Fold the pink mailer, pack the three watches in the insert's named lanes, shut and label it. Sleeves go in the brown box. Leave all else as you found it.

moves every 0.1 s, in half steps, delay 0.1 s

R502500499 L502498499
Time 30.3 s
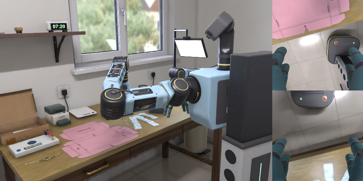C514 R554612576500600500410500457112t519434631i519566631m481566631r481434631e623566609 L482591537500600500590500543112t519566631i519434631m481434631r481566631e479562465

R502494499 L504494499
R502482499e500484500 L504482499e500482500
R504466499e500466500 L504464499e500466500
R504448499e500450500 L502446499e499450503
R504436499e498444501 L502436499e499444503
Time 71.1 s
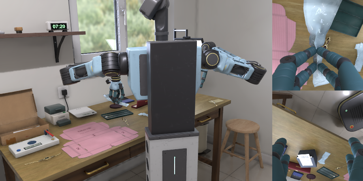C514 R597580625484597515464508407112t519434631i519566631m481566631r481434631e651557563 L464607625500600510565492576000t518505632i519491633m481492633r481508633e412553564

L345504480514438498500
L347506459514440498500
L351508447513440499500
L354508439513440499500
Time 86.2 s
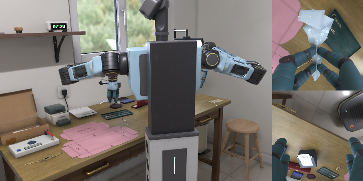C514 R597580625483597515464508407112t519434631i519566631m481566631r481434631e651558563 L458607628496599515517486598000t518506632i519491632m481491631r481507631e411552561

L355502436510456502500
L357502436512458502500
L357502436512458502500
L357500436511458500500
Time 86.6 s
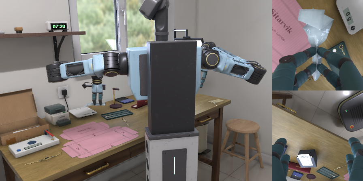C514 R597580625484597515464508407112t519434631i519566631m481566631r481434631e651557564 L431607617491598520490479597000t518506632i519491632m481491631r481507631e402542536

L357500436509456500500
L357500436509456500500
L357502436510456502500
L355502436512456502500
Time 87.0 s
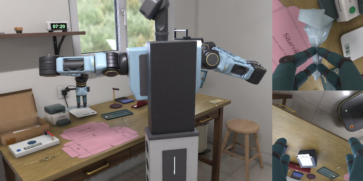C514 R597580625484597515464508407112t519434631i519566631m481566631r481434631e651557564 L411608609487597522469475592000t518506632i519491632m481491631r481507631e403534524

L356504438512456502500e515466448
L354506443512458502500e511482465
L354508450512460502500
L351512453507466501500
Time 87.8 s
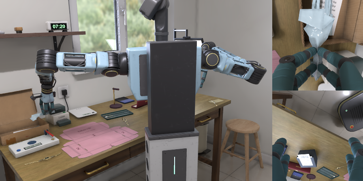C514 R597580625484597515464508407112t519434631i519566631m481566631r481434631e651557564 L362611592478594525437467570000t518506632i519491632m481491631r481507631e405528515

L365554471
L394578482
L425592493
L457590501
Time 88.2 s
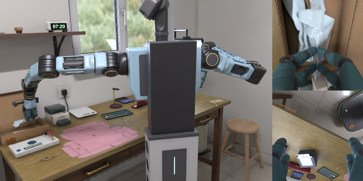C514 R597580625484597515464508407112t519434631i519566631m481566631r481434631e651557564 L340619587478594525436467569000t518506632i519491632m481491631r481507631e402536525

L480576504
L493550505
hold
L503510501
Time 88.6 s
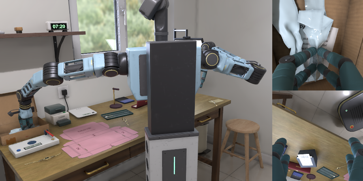C514 R597580625484598515464508407112t519434631i519566631m481566631r481434631e651557564 L334632588477594525436466569000t518506632i519491632m481491631r481507631e403546535

hold
hold
hold
hold
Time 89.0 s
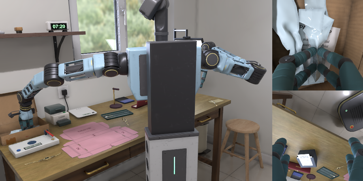C514 R597580625484598515464508407112t519434631i519566631m481566631r481434631e651557564 L334633588477594525437466569000t518506632i519491632m481491631r481507631e403547535

hold
L506498499
hold
hold
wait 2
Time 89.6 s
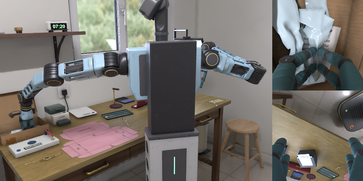C514 R597580625484598515464508407112t519434631i519566631m481566631r481434631e651557564 L334633588477594525437466569000t518506632i519491632m481491631r481507631e403546535

Lt501484491i500524486m500521488r500479488
Lt501494495i500512493m500510494r500491494
Lt501508499i500496498m500495499r500507499
Lt501513500i500489500m500489501r500513501
Lt500515500i500486500m500487501r500515501
Lt500509500i500490501m500491501r500511501
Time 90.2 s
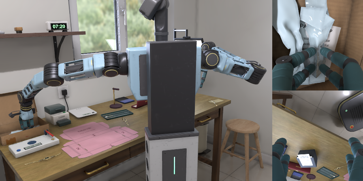C514 R597580625484598515464508407112t519434631i519566631m481566631r481434631e651557564 L334633588477594525437466569012t519515631i519487631m481486630r481513630e403546535

Lt500503500r500505500
Li500499500m500499500r500501500
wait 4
R483508505495522504500 L507462495
R462518514492544508500 L509426490
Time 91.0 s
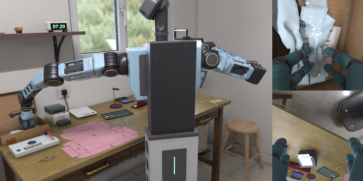C514 R597580625484598515464508407112t519434631i519566631m481566631r481434631e651557564 L334633588477594525436466569024t519520631i519480631m481480631r481521631e403546535

R446526521490560511500e503444542 L512398486
R437532525488566514500e483492557 L514394487
R429536528487570514500 L537408495499504498500
R422538531487570514500 L567430504498508494500
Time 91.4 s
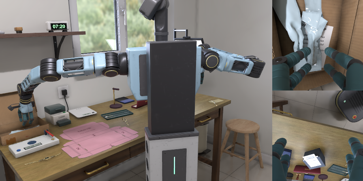C514 R589584628483598515440502420112t519434631i519566631m481566631r481434631e652551569 L336620587476594525437466569024t519520631i519480631m481480631r481521631e402538527

R420536532487570514500 L602444515498510494500e511462439
R423532529488570512500 L630448522497512493500e515464439
R438526523488572512500 L646448526497514493500e516466445
R453522516488570512500 L655450527497514493500e516466456
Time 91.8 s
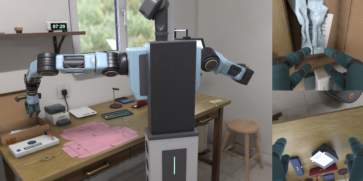C514 R577590634482597514414491450112t519434631i519566631m481566631r481434631e642564581 L349610588479595525439468573024t519520631i519480631m481480631r481521631e404531517

R469514509491554510500 L658454532497514493500
L658460534497514493500
L659466540496514491500
R500500500501504502500 L659474545496514491500
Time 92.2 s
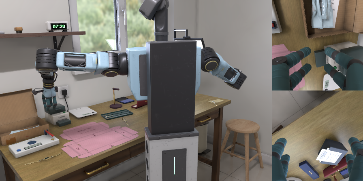C514 R570593636481597514403484481112t519434631i519566631m481566631r481434631e636570585 L377602594485596524444471578024t519520631i519480631m481480631r481521631e406526511

L660480548496514491500
L659484551497514493500
L657486552497514493500
L657488552499514492500
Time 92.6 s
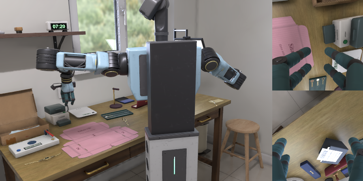C514 R570593636481597515403483482112t519434631i519566631m481566631r481434631e636570585 L399599601489597523449475582024t519520631i519480631m481480631r481521631e405527514

L657488552499514492500
L657488552497514493500
L657488552497514493500
L656488553497514493500e504566620
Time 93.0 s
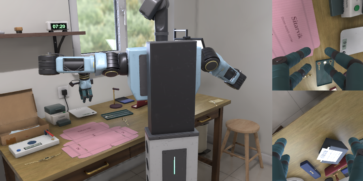C514 R570593636481597515403483482112t519434631i519566631m481566631r481434631e636570585 L425597610495597522454478586024t519520631i519480631m481480631r481521631e402534526

L656488553499514492500e520562631
L653486552498514494500e530556635
L648488549498514494500
L637488545498514494500
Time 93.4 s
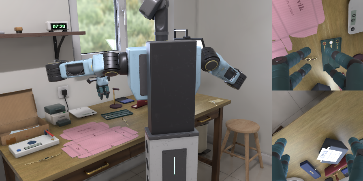C514 R570593636481597515403483482112t519434631i519566631m481566631r481434631e636569585 L450595619500598520460481590024t519520631i519480631m481480631r481521631e404545546

L616490537499514492500
L591492528499512492500
L557494517499510494500
hold
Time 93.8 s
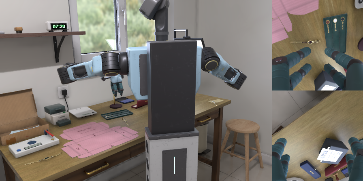C514 R570593636481597515403483482112t519434631i519566631m481566631r481434631e636569585 L470594626504598518466484593024t519520631i519480631m481480631r481521631e412551564

hold
hold
L501500497500500500500
hold
hold
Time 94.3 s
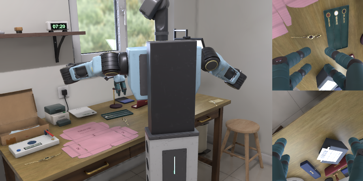C514 R570593636481597515403483482112t519434631i519566631m481566631r481434631e637569585 L473594627506598518469485594024t519520631i519480631m481480631r481521631e414552567

B499501502
B493503510
B485506523
B476509537
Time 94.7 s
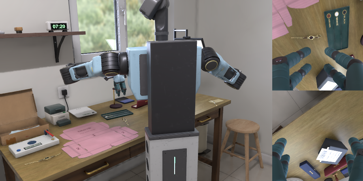C514 R569593636480597514403483481112t519434631i519566631m481566631r481434631e635569585 L472594626506598518468485593024t519520631i519480631m481480631r481521631e413552564

B467511549
B460513559
B455515566
B452516571
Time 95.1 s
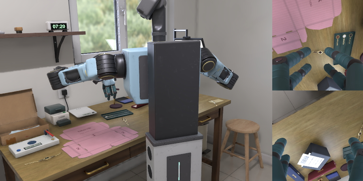C514 R547593623478597511408483465112t519434631i519566631m481566631r481434631e620569584 L454594597503598519453485587024t519520631i519480631m481480631r481521631e405552521

B450516574
B450516575
B452516572
B456515566
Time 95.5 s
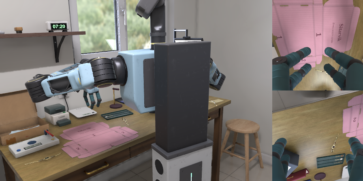C514 R524593605477597507416483448112t519434631i519566631m481566631r481434631e605569581 L438594561499598519437485576024t519520631i519480631m481480631r481521631e404552483

B461513558
B468511549
B476509537
B484506524
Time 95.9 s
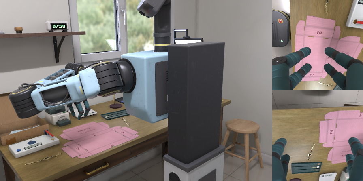C514 R506593582476597502428484433112t519434631i519566631m481566631r481434631e589569574 L430594522496598519423485562024t519520631i519480631m481480631r481521631e413552437

B493502511
hold
hold
hold
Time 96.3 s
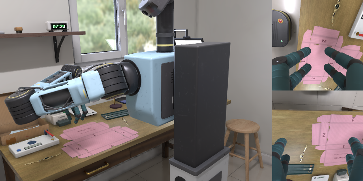C514 R504593578476597501430484431112t519434631i519566631m481566631r481434631e588569574 L429594516495598519421485560024t519520631i519480631m481480631r481521631e414552433

hold
hold
hold
hold
